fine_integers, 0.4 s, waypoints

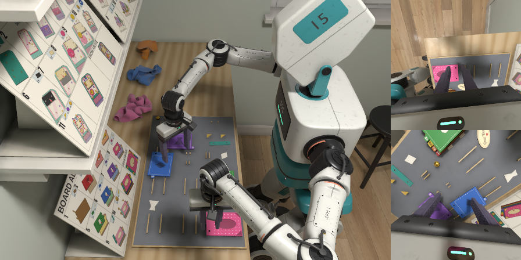R 505 -27 878, -1 0 -100, 74 68 0, 96. L 377 305 923, 1 0 -100, 100 9 1, 33. Base. Camera 417 828 1863, 1 -70 -71, -100 -2 1
50462,-2662,87785,-12591,-28727,49,9626,37678,30481,92302,21138,23161,36,3255,0,0,0

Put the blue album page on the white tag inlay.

55603,-5397,86969,-21605,-22849,-2,9625,37662,30508,92237,21266,23130,-26,3255,-2,1,-2
